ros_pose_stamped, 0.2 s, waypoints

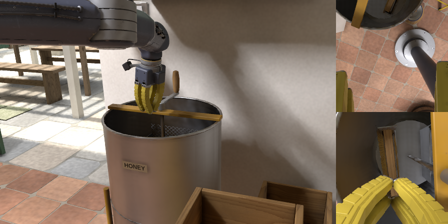R 572 181 385, -10 12 -99, 75 66 0, 0. L 373 243 653, 0 0 -100, -8 -100 0, 110. Camera 465 -874 751, 15 93 -33, 98 -18 -4
right_pose: {position: {x: 0.5718, y: 0.1812, z: 0.3854}, orientation: {x: -0.411, y: -0.908, z: -0.034, w: 0.070}}
right_gripper: {position: 0.0000}
left_pose: {position: {x: 0.3726, y: 0.2430, z: 0.6530}, orientation: {x: 0.999, y: -0.041, z: -0.001, w: 0.001}}
left_gripper: {position: 0.1101}

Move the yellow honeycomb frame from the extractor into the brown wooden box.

right_pose: {position: {x: 0.5714, y: 0.1794, z: 0.3443}, orientation: {x: -0.354, y: -0.935, z: -0.011, w: 0.033}}
right_gripper: {position: 0.0004}
left_pose: {position: {x: 0.3728, y: 0.2428, z: 0.6529}, orientation: {x: 0.999, y: -0.041, z: -0.001, w: 0.001}}
